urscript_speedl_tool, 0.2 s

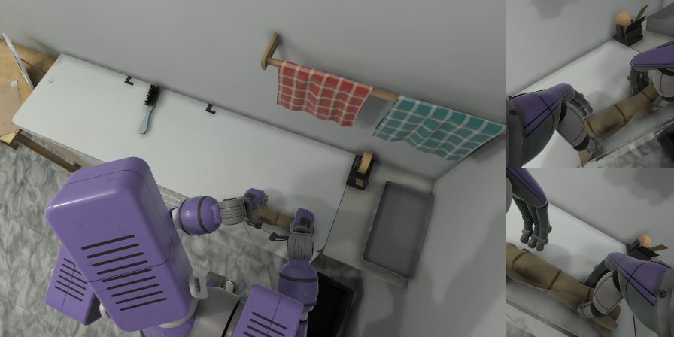R 58 1148 230, -14 99 4, 40 2 92, 34, tips 15 17 125, 21 66 125, 4 64 126, -12 64 122. L -70 1115 272, 6 98 -20, -40 -16 -90, 52, tips 15 -13 125, 21 -80 125, 4 -80 125, -13 -80 122. Base. Camera 1965, -8 93 36, 100 8 0

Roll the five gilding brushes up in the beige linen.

speedl(in_tool([0.000, 0.000, 0.000, 0.00, 0.00, 0.00]), a=5) # right
rq_move(206) # right
set_thumb([0.000, -0.005, 0.000]) # right
set_index([0.000, 0.000, 0.000]) # right
set_middle([0.000, 0.000, 0.000]) # right
set_ring([0.000, 0.000, 0.000]) # right
speedl(in_tool([0.007, 0.011, -0.014, -0.02, -0.01, -0.01]), a=5) # left
rq_move(115) # left
set_thumb([0.000, 0.000, 0.000]) # left
set_index([0.000, 0.000, 0.000]) # left
set_middle([0.000, 0.000, 0.000]) # left
set_ring([0.000, 0.000, 0.000]) # left
set_base([0.000, 0.000, 0.00])
